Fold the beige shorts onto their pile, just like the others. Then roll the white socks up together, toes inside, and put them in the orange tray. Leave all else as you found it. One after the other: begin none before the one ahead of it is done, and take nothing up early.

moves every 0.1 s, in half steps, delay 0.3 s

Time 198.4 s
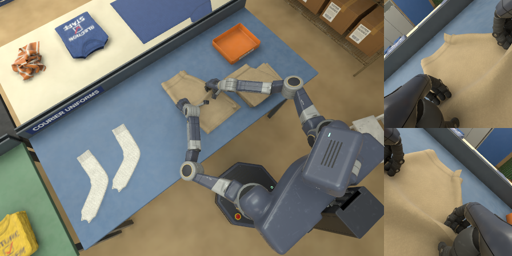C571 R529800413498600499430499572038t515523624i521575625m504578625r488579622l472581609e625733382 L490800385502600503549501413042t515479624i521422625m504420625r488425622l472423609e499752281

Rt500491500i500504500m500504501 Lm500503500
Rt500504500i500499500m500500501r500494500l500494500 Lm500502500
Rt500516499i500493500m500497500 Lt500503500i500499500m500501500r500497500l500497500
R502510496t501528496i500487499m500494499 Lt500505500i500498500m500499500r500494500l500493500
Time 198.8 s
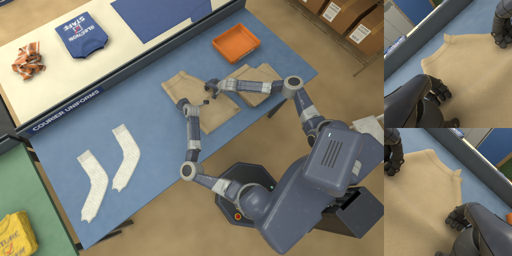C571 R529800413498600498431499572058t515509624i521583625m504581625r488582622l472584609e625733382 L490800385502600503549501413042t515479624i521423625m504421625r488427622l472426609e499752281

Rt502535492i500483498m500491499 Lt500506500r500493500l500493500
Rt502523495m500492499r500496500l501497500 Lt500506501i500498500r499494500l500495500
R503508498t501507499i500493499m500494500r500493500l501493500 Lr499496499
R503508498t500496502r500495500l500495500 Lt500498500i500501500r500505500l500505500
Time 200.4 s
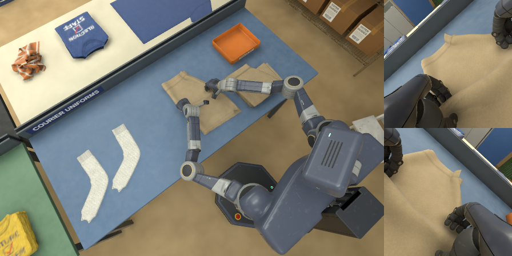C571 R529800413498600498431500572047t515515625i521577626m504576625r488574622l472576609e625733382 L490800385502600503549502413029t516472623i521429625m504425624r488430622l472428609e499752281

Rt500506499i500495500m500496500r500496500l500496500 L501510497t500508500i500497500r500497500
R503508498t499497502m500496501r500495500l500495500 L501508497t500507501i500497500
R503510498t499494503i500499500m500497501 L501508495i500497500
Rt499494502r500496500l500497500 Li500497500m500502500r500501500
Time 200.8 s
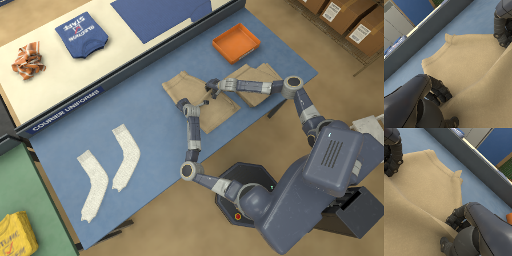C571 R529800413498600498430500572015t517539620i521567624m504572624r488571622l472573609e625733382 L490800385502600503549502413036t515478624i521428626m504425625r488426622l473424609e499752281

Rl500497500 Lt500503500r500501500
Rt499496501l500498500 Lt500495499i500502500m500501500r500506500l500505500
Rt499493501i500502500m500500501r500502500l500503500 Lt501484497i500509499m500504499
Rt499490502i500505501m500502501r500506500l500507500 Lt502473493i500514497m500507498
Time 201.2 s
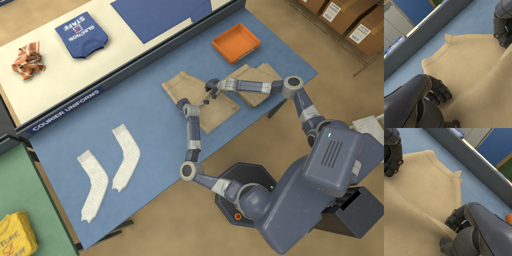C571 R528800414497600499430499572018t516535622i521567625m504570625r488566622l472568609e625733382 L490800385502600503549501413042t515482625i521425625m504425625r488424622l473423609e499752281

Rt500490502i500505501r500507500l500508500 Lt503471491i499516496m500509498r500503500l500502500
Rt500491501i500505501m500502500 L501508497t502483495i499510498r500504500l500504500
Rt500491501m500502501 Lt500498500i500504500m500504500r500505500l500505500
Rt500491501i500504501m500502501 Lt500504502i500503500m500502501r500505500l500505500
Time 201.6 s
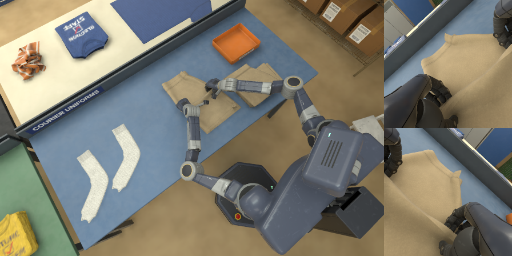C571 R528800414497600499430499572024t515530623i521568625m504570625r488567622l472569610e625733382 L490800385502600503549501413025t516469622i521432624m504428624r488430622l473428609e499752281

Rm499502501 L500508496t499505502i500501500r500505500l500504500
Rt500501500i500499500m500501500r500494500l500494500 Lt499505502i500501500r500503500l500502500
Rt500510499i500495499m500498500 Lt499507502i500498501m500499501r500499500l500498500
R503510498t501517496i500492498m500496499 Lt499510502i500495501m500497501r500495500l500495500
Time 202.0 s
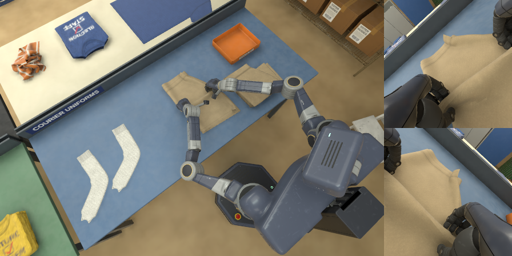C571 R528800413498600499430499572033t515523624i521571625m504571625r487572622l472574610e625733382 L490801385502600503548501413011t516462621i521436624m504434624r488435622l473433609e499753281

Rt501520495i500491498m500495499 Lt499511502i500494501r500495500l500494500
Rt501513496r500498500l501498500 L501510497t500510502i500494501m500497501r500495500
Rt500503500i500497500 Lt500509502i500495501m500497501r500496500
R503510498t500505499i500494499m500496500r500497500l500497500 Lt500500501i500499501m500499501r500504500l500505500
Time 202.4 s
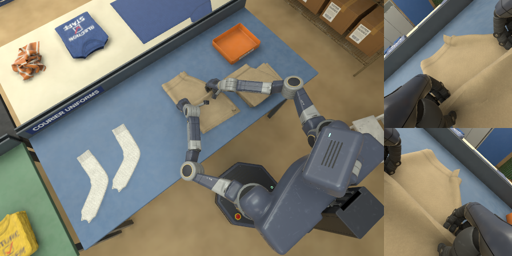C571 R529800413498600498430500572024t515529623i521568625m504570625r487567622l472569610e625733382 L490800385502600503548501413018t515467623i521436624m504433624r488434622l473432609e499753281

L500508496t501490498i500504499m500501500
Rt500504499l500498500 Lt502482495i500508498m500504499
Rt500502500i499496499r500498499 Lt502481494i500509498m500505499r500503500l500502500
Rt500508497i499492498m500495499l500499500 Lt502478492i500512497m500507499l500502500
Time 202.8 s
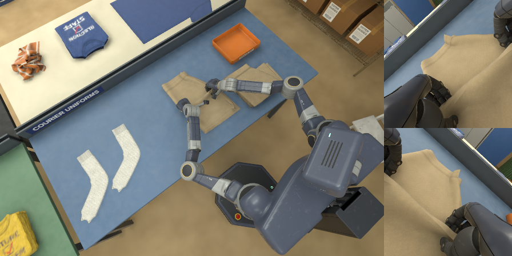C571 R528800413497600499430499572014t516537622i521565625m504568624r487565622l472566610e625733382 L490800385502600503549501413025t515473624i521433625m504432625r488432622l473431609e499752281

Rt501514495i499490497m500494498 Lt502482493i500511497m500506499r500502500
Rt502522491i500485496m500491498r500498500l500499500 L500508496t502480491i499514496m500507498r500503500l500502500
Rt502522491i500485495m500492498 Lt502480490i499515495m500508497r500504500l500503500
R505510497t502520491i500483495m500492498l500498500 Lt503479490i499516495m500509498
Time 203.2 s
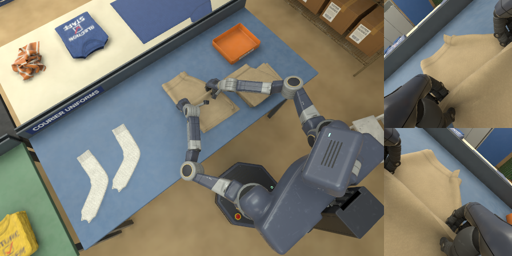C571 R528800413497600499430499572014t516537622i521565625m504567624r487563622l472565610e625733382 L490801385502600503548501413008t516459621i521437624m504435624r488436622l472434609e499753281

Rt501520491i499482494r500497500l500498500 L500510496r500503500l500503500
Rt501520490m501491497r500496499l500498500 Lt503478489i499517494r500503500
Ri499481493l500498500 Lt503477489m500509497r500503500l500502500
Rt501520490
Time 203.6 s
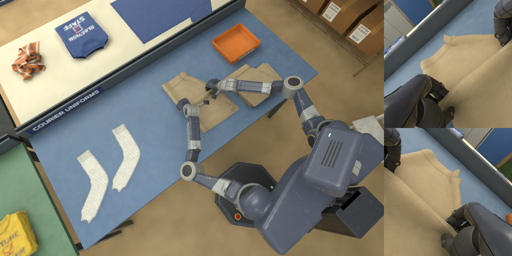C571 R528800413497600499430499572006t518543620i521564625m504564624r487563622l472563610e625733382 L490800385502600503548502413005t516458621i521438624m504437624r488439622l472438609e499753281

Rm500491497r500497500 Lt503477488i500518494l500501500
Rl500499500 L500510496m501510497r500502499l500501500
Rt501521490
Ri498480493 Lt503476488r500503499l500501500
Rr501497499 L501510495i499519493l500501500
Ri499480493l500499500 Lm500510496l500501500
Rt501521489m501491497 Lt503475487i498519493l500501500
Lr500502500
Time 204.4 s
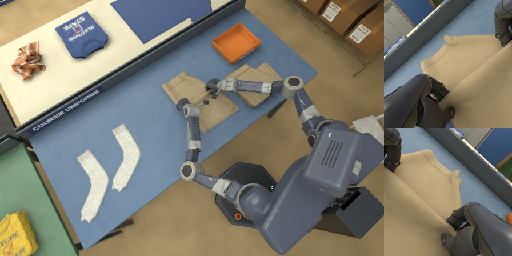C571 R528800413497600499430499572004t518544620i520564625m504562625r487560622l472560609e625733382 L490800385502600503549502413004t517458622i522438625m505438625r487442622l472441609e499753281

R505504497 L502504496m500510496
R505494497 L500494496
R503482498 L500482496t503475487
R502470499i499479492m500491496 L500470496
R502462499501500502500t501522489r500497499 L501462497r500502500l500501500
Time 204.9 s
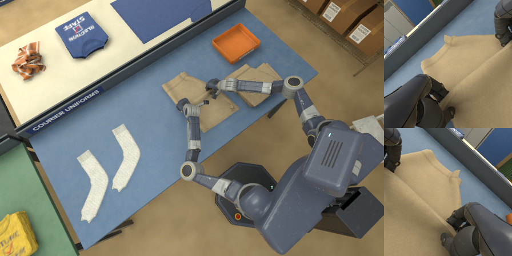C571 R529800413498600499430499572004t519544620i521564626m505562625r488559622l472559609e625733382 L490800385502600503549501413004t516458622i521438625m504439625r487443622l472442609e499753281

R502460496m500491496 L501460497t503474487
R502458496l500499500 L502458499i499520493
R502458499500502500500e498474504 L502456499
R500454500501502502500m500491496 L502454499501500502500i500520492m501510496
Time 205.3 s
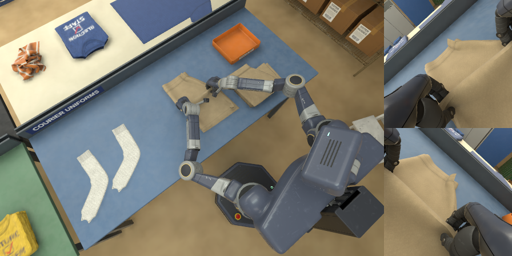C571 R529793413497600499430499572004t519544621i521564625m504562625r488558622l472559609e627730383 L490793384503600502549501413004t516458622i520438625m504439625r487444622l472443609e498750281

R502452499 L501452497t503473486i501521492m501511496r500502499l500501500
R503450498501500502500 L501450497e491474505
R502448499 L500448500501500502500t503473486i498520492e492470510
R500448500503500501500 L500448500e493472509
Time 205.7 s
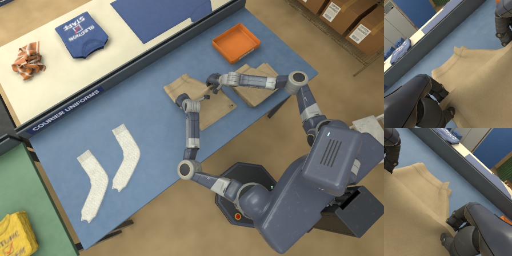C571 R529784413497600499431498572004t519544621i521564625m504562625r487558622l472558609e627726384 L490785385502600502549501413004t516458622i521439626m504439625r487444622l472443609e497747282

R499448498504500502500 L502448499503500501500i497520492r501502500
R501446497502500503500 L500446500
R500444500502500503500i499478492 L498444501504500502500t503472486
R501446502504500502500e498472501 L500446500504500502500r500502499e501488506
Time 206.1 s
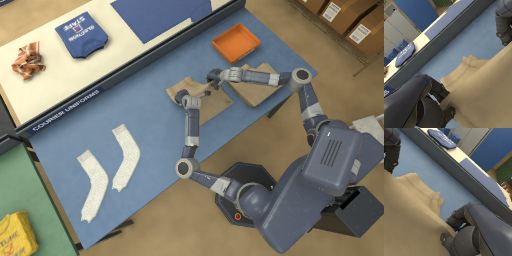C571 R528772414495600501431496572004t519544621i521564625m503561625r488558622l472558609e628720385 L490772385501600504549503413004t517458622i521439626m505440625r487444622l472444609e494740283

R500446500504500502500m501491496e499470498 L500446500504500502500e496474505
R500446500504500502500t501523488r500498500e499474498 L500446500504500502500i499521491m500511495l500501500
R500448500502500503500 L498446501505500504500t503472485
R499448503503500505500 L498448501505500501500
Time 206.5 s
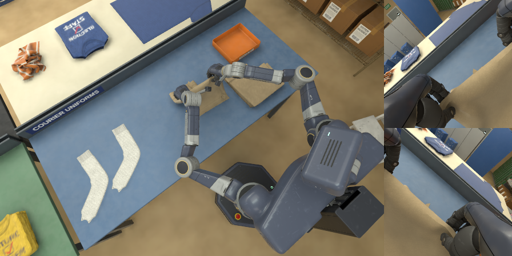C571 R528760414493600503431493572003t519544621i520564626m504561625r488557622l472558609e629714385 L489761386500600506548506413003t517458622i521439626m505440626r487445622l472444609e494736285

R499450503505500504500 L498450501505500501500
R500452500505500504500l500499500 L498452501505500504500
R498454501505502504500 L498454501505500504500
R499456503504502502500e495476496 L498456501505500504500
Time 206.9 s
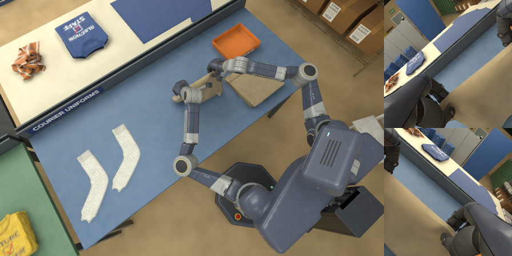C571 R528749415490599505431489572003t519544621i520564626m504561625r487557622l472558609e630710384 L489749386498599510548510413003t516458622i520439626m504440626r487445622l472445609e493731285

R498458501504500502500 L498458501504500502500
R500460500505500504500 L498460501505500501500
R501464502 L500464500505498501500e499480503
R501466502504500502500 L500466500505498504500
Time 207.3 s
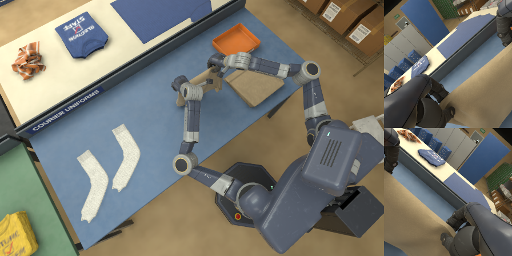C571 R527741416488599508432486572003t519544621i520564626m504561625r487557622l472557609e630706384 L488741387496599513548513413003t516458622i520438626m504440626r487445622l472445609e493727286

R500470500504500502500 L498470501505500504500
R500478500502500503500 L500478500
R502488499501500502500
hold
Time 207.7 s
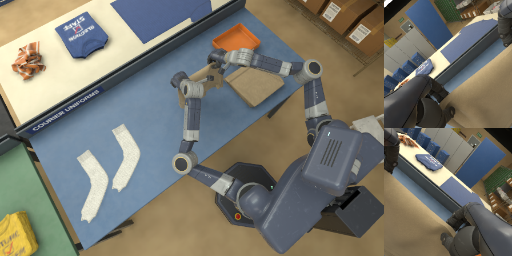C571 R526734416486598511432482571003t519544621i520564626m504561625r487556622l472557609e630703383 L487734388494598516548517414003t516458622i520438626m504440626r487445622l472445609e492723287

hold
hold
R501498497
hold
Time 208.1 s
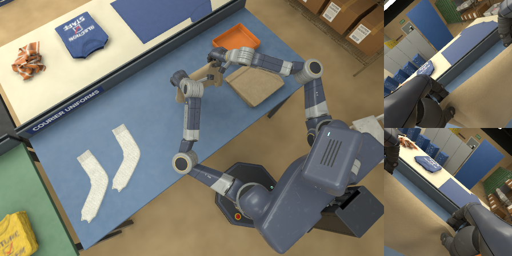C571 R526732417485598511432481571003t519544621i520564626m504561625r487556622l472557609e630702383 L487732388493598517548518414003t516458622i520438626m504440626r487445622l472445609e493722287

hold
L502496496
hold
hold
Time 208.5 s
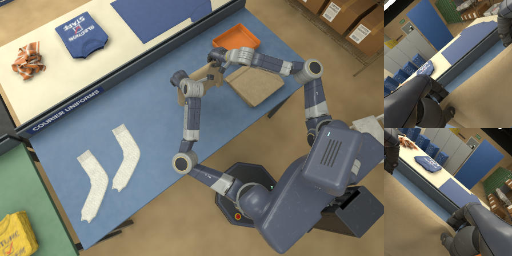C571 R526732417485598511432481571003t519544621i520564626m504561625r487556622l472557609e630702383 L487732388493598517548518414003t516458622i520438626m504440626r487445622l472445609e493722287

L501498497
hold
hold
hold
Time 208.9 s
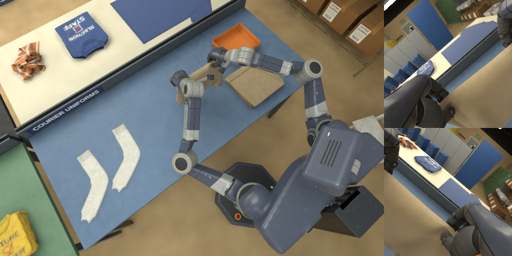C571 R526732417485598511432481571003t519544621i520564626m504561625r487556622l472557609e630702383 L487732388493598517548518414003t516458622i520438626m504440626r487445622l472445609e492722287

hold
hold
hold
hold
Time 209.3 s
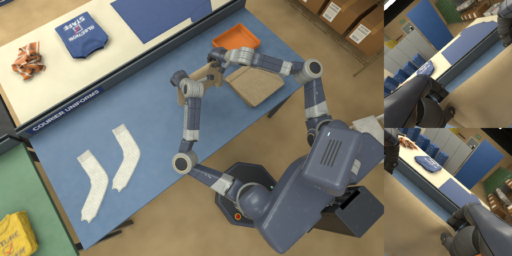C571 R526732417485598511432481571003t519544621i520564626m504561625r487556622l472557609e630702383 L487732388493598517548518414003t516458622i520438626m504440626r487445622l472445609e492722287

hold
hold
hold
hold
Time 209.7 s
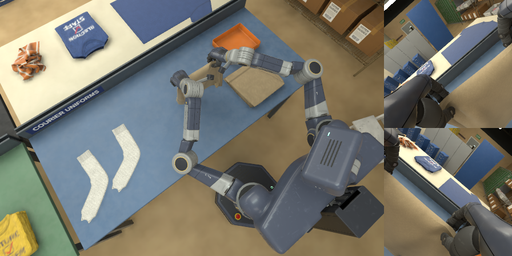C571 R526732417485598511432481571003t519544621i520564626m504561625r487556622l472557609e630702383 L487732388493598517548518414003t516458622i520438626m504440626r487445622l472445609e492722287

hold
hold
hold
hold
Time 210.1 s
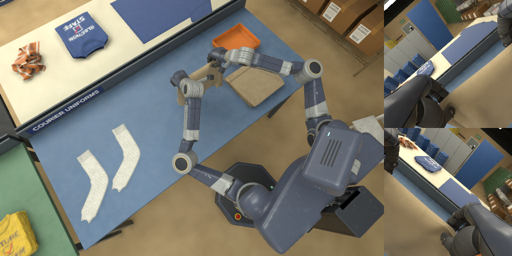C571 R526732417485598511432481571003t519544621i520564626m504561625r487556622l472557609e630702383 L487732388493598517548518414003t516458622i520438626m504440626r487445622l472445609e492722287

hold
hold
hold
hold
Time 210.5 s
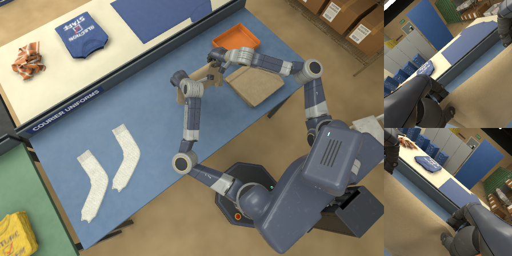C571 R526732417485598511432481571003t519544621i520564626m504561625r487556622l472557609e630702383 L487732388493598517548518414003t516458622i520438626m504440626r487445622l472445609e492722287

hold
hold
hold
hold
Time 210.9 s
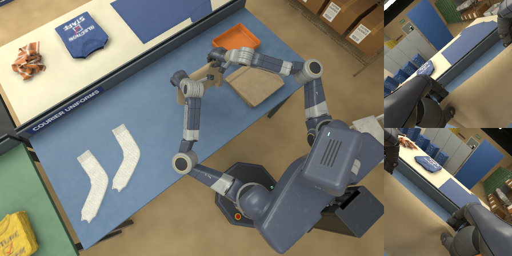C571 R526732417485598511432481571003t519544621i520564626m504561625r487556622l472557609e630702383 L487732388493598517548518414003t516458622i520438626m504440626r487445622l472445609e492722287

hold
B500495500
B500486500
B500475500
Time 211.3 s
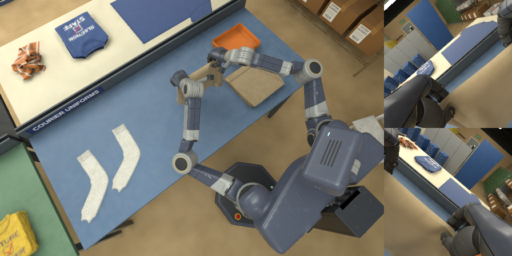C571 R526732417485598511432481571003t519544621i520564626m504561625r487556622l472557609e630702383 L487732388493598517548518414003t516458622i520438626m504440626r487445622l472445609e492722287

B501466500
B501457500
B500450500
B500444500
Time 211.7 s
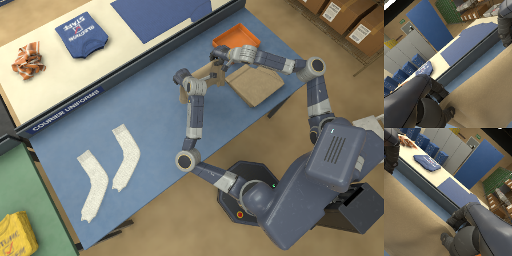C571 R531732420485598512432481571003t519544621i520564626m504561625r487556622l472557609e634702387 L492732392494598517548518414003t516458622i520438626m504440626r487445622l472445609e497722290

B501439500
B501436500
B501435500
B501435500
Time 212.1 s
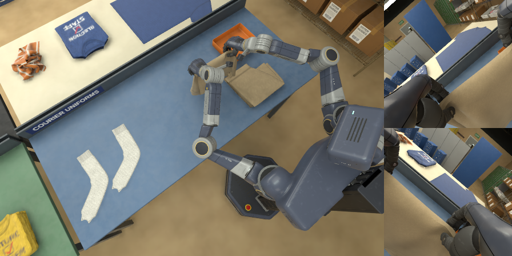C571 R553732437485598511432481571003t519544621i520564626m504561625r487556622l472557609e657702404 L514732408494598517548518414003t516458622i520438626m504440626r487445622l472445609e519722308

B501436501
B501439501
B500443500
B500449500
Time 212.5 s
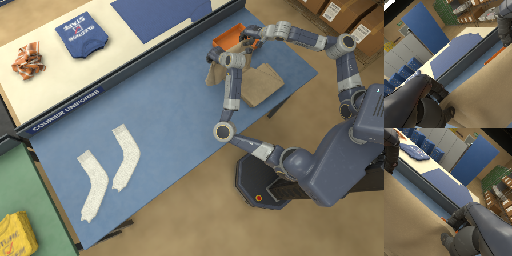C571 R576732455485598511432481571003t519544621i520564626m504561625r487556622l472557609e679702421 L537732426493598517548518414003t516458622i520438626m504440626r487445622l472445609e542722325

B501457500
B501466500
B500475500
B500485500
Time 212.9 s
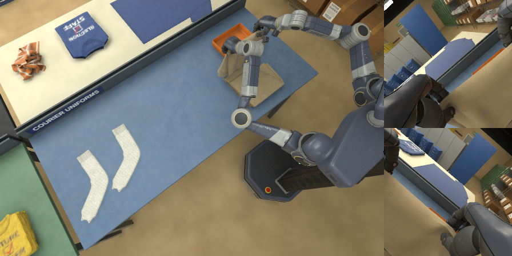C571 R594732469484598511432481571003t519545621i520564626m504561625r487556622l472557609e697702435 L555732440493598517548518414003t516458622i520438626m504440626r487445622l472445609e560722339

hold
hold
hold
hold
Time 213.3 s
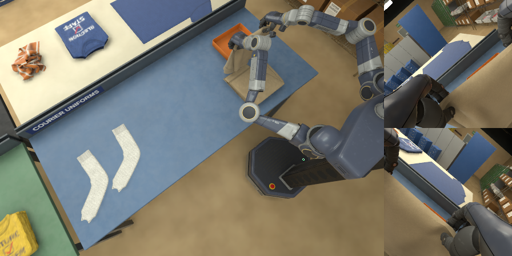C571 R600732473485598511432481571003t519545621i520564626m504561625r487556622l472557609e703702440 L561732445493598517548518414003t516458622i520438626m504440626r487445622l472445609e566722343

hold
hold
hold
hold
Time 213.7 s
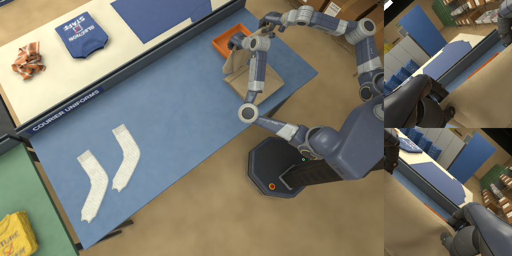C571 R599732473485598511432481571003t519545621i520564626m504561625r487556622l472557609e703702440 L560732444493598517548518414003t516458622i520438626m504440626r487445622l472445609e565722343

hold
hold
hold
hold
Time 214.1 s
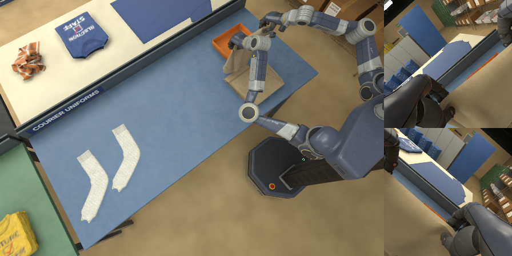C571 R599732473485598511432481571003t519545621i520564626m504561625r487556622l472557609e703702440 L560732444493598517548518414003t516458622i520438626m504440626r487445622l472445609e566722343

hold
hold
hold
hold
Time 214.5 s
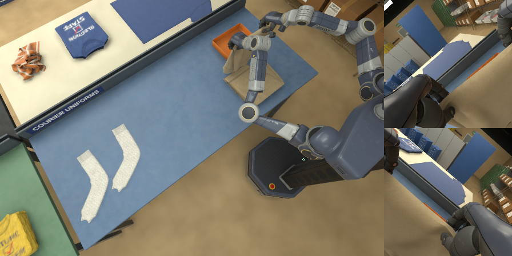C571 R599732473485598511432481571003t519545621i520564626m504561625r487556622l472557609e703702440 L560732444493598517548518414003t516458622i520438626m504440626r487445622l472445609e566722343

hold
hold
hold
hold
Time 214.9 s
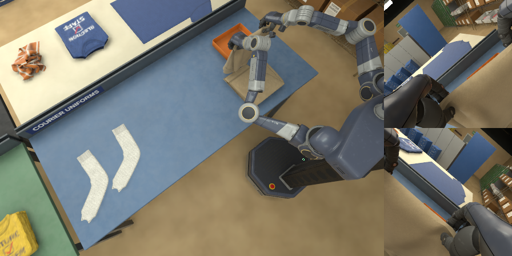C571 R599732473485598511432481571003t519545621i520564626m504561625r487556622l472557609e703702440 L560732444493598517548518414003t516458622i520438626m504440626r487445622l472445609e566722343

hold
hold
hold
hold
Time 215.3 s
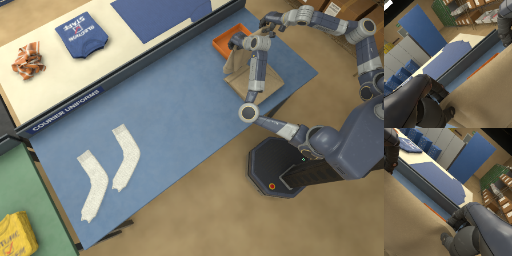C571 R599732473485598511432481571003t519545621i520564626m504561625r487556622l472557609e703702440 L560732444493598517548518414003t516458622i520438626m504440626r487445622l472445609e566722343

hold
hold
hold
hold
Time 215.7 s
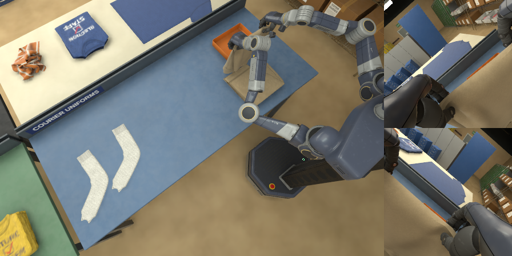C571 R599732473485598511432481571003t519545621i520564626m504561625r487556622l472557609e703702440 L560732444493598517548518414003t516458622i520438626m504440626r487445622l472445609e566722343

hold
hold
R495502507 L497502506
R488506519501498502500 L490506515503498501500
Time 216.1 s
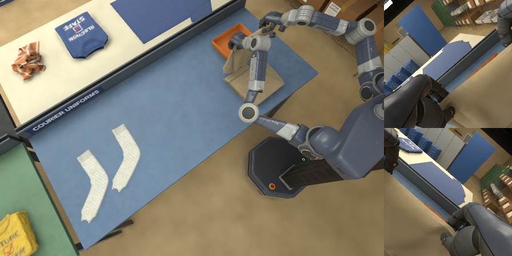C571 R599732473485598511432481571003t519545621i520564626m504561625r487556622l472557609e703702440 L560732444493598517548518414003t516458622i520438626m504440626r487445622l472445609e566722343

R484510524501496502500 L487510517503496501500
R484510521503496501500 L489512516503496501500
R489512516503498501500 L492512514504496502500
R494514513504498502500 L495514507
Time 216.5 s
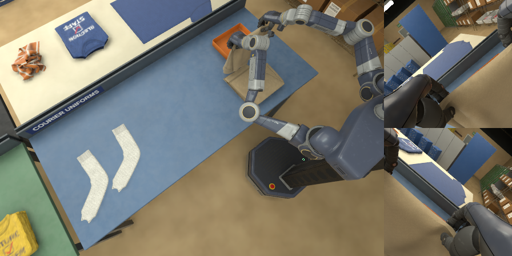C571 R597733476484598511431481570003t519545621i519564626m504561625r487556622l472557609e700704440 L558733447493598518549519415003t516458622i520438626m504440626r487445622l472445609e567722345

R499518505 L499518503504498502500
R503522498504500502500 L503522498504500502500
R507526491505500504500 L507526491505500501500
R512530486503500505500e522516506 L510528485506500503500
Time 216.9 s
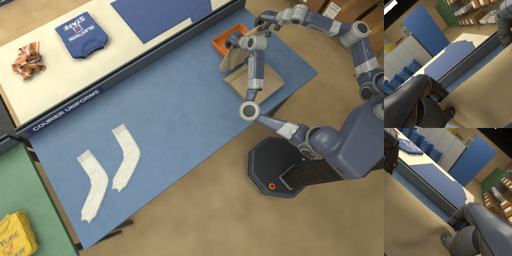C571 R594737480483598513430479568003t519545621i519564626m504561625r487556622l472557609e698706440 L557737450492598519550521416003t516458622i520438626m504440626r487445622l472445609e567724346

R517528481503500505500e526514505 L517530481505500504500
R518526480505500504500m501490497e528516504 L517528478505500504500
R521526476506500506500e528516504 L521526476506500503500
R522526473506500506500m500490496e530514503 L522524473506500503500
